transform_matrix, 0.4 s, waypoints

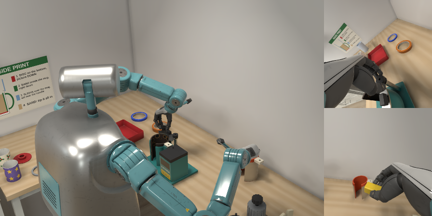R 537 -301 242, 29 58 -76, 95 -25 17, 19, tips 15 28 124, 21 62 125, 4 62 125. L 519 202 163, 0 0 -100, 26 -97 0, 22, tips 13 -27 124, 24 -64 125, 6 -64 125. Base. Camera -464 -1164 1172, 51 72 -47, 80 -60 -5
right matrix: 0.093 0.952 0.291 0.537 0.773 -0.253 0.582 -0.301 0.628 0.171 -0.759 0.242; gripper: 0.019; thumb: 0.015 0.028 0.124; index: 0.021 0.062 0.125; middle: 0.004 0.062 0.125
left matrix: 0.966 0.258 -0.003 0.519 0.258 -0.966 0.002 0.202 -0.002 -0.003 -1.000 0.163; gripper: 0.022; thumb: 0.013 -0.027 0.124; index: 0.024 -0.064 0.125; middle: 0.006 -0.064 0.125
base: 0.000 0.000 0.000

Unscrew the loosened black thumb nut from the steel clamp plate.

right matrix: 0.085 0.957 0.278 0.537 0.777 -0.238 0.583 -0.301 0.624 0.166 -0.764 0.242; gripper: 0.004; thumb: 0.017 0.045 0.119; index: 0.020 0.053 0.122; middle: 0.005 0.056 0.123
left matrix: 0.993 -0.116 -0.005 0.519 -0.116 -0.993 -0.003 0.202 -0.004 0.003 -1.000 0.162; gripper: 0.029; thumb: 0.014 -0.024 0.124; index: 0.024 -0.068 0.125; middle: 0.006 -0.067 0.125
